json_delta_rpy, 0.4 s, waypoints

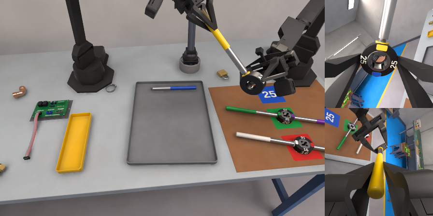R 341 -9 386, 50 57 -65, 73 14 67, 16. L 430 103 277, 75 -66 4, -44 -54 -72, 59. Camera 839 -132 647, -67 -1 -75, 2 100 -2

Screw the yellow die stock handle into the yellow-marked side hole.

{"right": {"position": {"x": -0.3, "y": -0.6, "z": -0.8}, "rotation": {"roll": 13.9, "pitch": 24.0, "yaw": -21.6}, "grip": 0.73}, "left": {"position": {"x": 0.1, "y": 0.1, "z": 0.0}, "rotation": {"roll": 0.4, "pitch": -0.4, "yaw": 0.1}, "grip": 0.75}}
